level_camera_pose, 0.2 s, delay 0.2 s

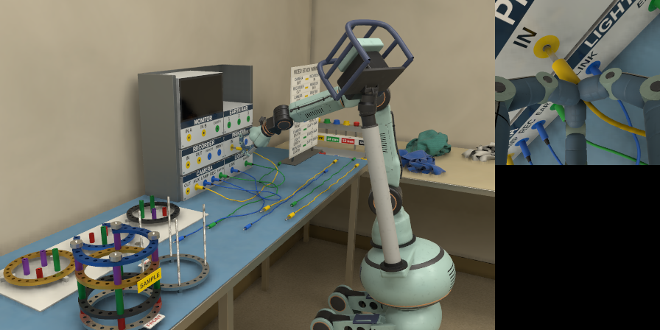R -17 474 1866, -61 62 49, 64 75 -15, 1, tips 0 -6 131, 9 4 133, -9 3 134. Base. Camera 606, 0 28 96, 100 0 0
R496618716439562549564575485001t500500500i500500500m500500500 B500500500

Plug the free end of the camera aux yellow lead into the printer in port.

R495618717439562549564575485000t500505498i488495491m513495491
